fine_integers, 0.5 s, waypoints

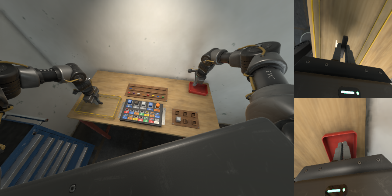R 574 -552 26, 9 -6 -99, 91 -39 10, 4. L 583 249 35, 0 0 -100, 92 -39 0, 13. Base. Head -14 56. Camera 120 -17 660, 54 -14 -83, -24 -97 0
57423,-55186,2644,25431,16758,606,395,58296,24926,3509,-26222,-17290,-9,1329,0,0,0,-2450,9763

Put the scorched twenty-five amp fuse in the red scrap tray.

57097,-55213,-233,25426,16747,627,1995,58286,24923,3618,-26224,-17297,-12,0,28,0,1,-2442,9758
